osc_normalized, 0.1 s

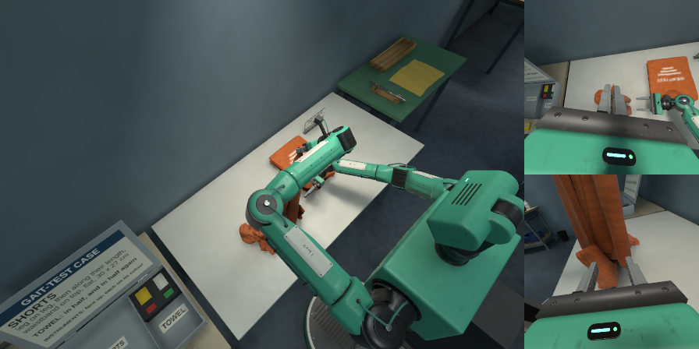R 632 -138 971, 1 96 -27, 100 -2 -1, 52. L 621 -75 1375, 69 19 -70, -12 -93 -36, 4. Base. Camera 182 487 2240, 44 -36 -82, -68 -73 -4

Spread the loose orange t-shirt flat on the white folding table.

[0.034, 0.026, -0.031, -0.028, 0.001, 0.006, 0.05, 0.000, 0.000, 0.000, 0.000, 0.000, 0.000, 1.00, 0.000, 0.000, 0.000]
